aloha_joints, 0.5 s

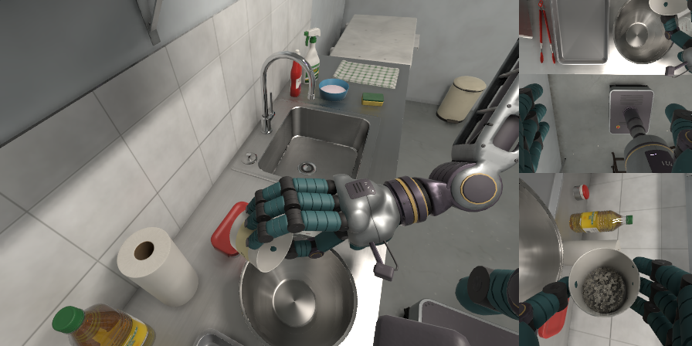R joints 15 66 30 106 -12 -45 -43, 901 131 258, 83 48 -29, 28 10 96, 95, tips 0 -64 232, 37 56 235, 0 59 235, -37 52 234. L joints -4 19 -8 94 -19 66 95, 657 318 458, 0 0 -100, 0 -100 0, 202, tips 0 120 232, 37 -117 234, 0 -117 234, -37 -117 234. Torso joints 293. Camera 797 334 704, 32 -58 -75, -91 -42 -7
[-0.073, 0.339, -0.133, 1.649, -0.335, 1.156, 1.656, 1.00, 0.000, 0.120, 0.232, 0.037, -0.117, 0.234, 0.000, -0.117, 0.234, -0.037, -0.117, 0.234, 0.261, 1.151, 0.517, 1.846, -0.208, -0.784, -0.746, 0.47, 0.000, -0.064, 0.232, 0.037, 0.056, 0.235, 0.000, 0.059, 0.235, -0.037, 0.052, 0.234, 0.293]

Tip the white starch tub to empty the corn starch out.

[-0.073, 0.339, -0.133, 1.648, -0.334, 1.157, 1.655, 1.00, 0.000, 0.120, 0.232, 0.037, -0.117, 0.234, 0.000, -0.117, 0.234, -0.037, -0.117, 0.234, 0.209, 1.200, 0.413, 1.857, -0.381, -0.985, -0.941, 0.40, 0.000, -0.055, 0.231, 0.037, 0.051, 0.234, 0.000, 0.055, 0.234, -0.037, 0.047, 0.234, 0.293]
